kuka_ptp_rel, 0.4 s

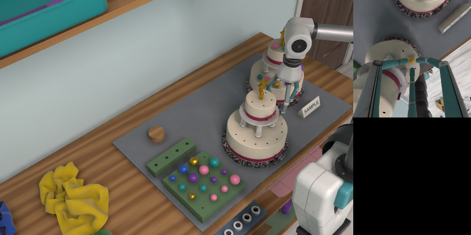R joints 117 76 -104 120 -79 92 28, 392 -285 148, 1 6 -100, -96 -28 -3, 26, tips 0 -20 199, 17 9 200, -17 10 200. Torso joints 314. Camera -177 645 1158, 56 -44 -71, -65 -76 -4

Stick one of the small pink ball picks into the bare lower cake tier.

PTP_REL {A1 5.44, A2 -0.79, A3 6.08, A4 -0.91, A5 6.58, A6 8.75, A7 9.77}
GRIP(26.2)
